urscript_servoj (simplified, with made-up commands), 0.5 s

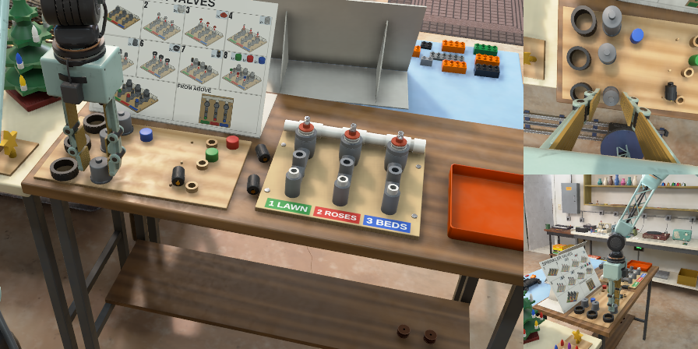R joints 8 49 104 0 26 17, 793 -107 854, 0 0 -100, -43 -90 0, 52. Torso joints 177. Base. Camera -273 -190 1662, 75 -18 -63, -21 -98 3
servoj([0.1388, 0.8607, 1.8228, -0.0018, 0.4596, 0.3028])
rq_move(179)
set_torso([0.177])
set_base([0.000, 0.000, 0.0000])

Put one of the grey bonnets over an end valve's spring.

servoj([0.1387, 0.8658, 1.8260, -0.0022, 0.4484, 0.3033])
rq_move(204)
set_base([0.000, 0.000, -0.0002])
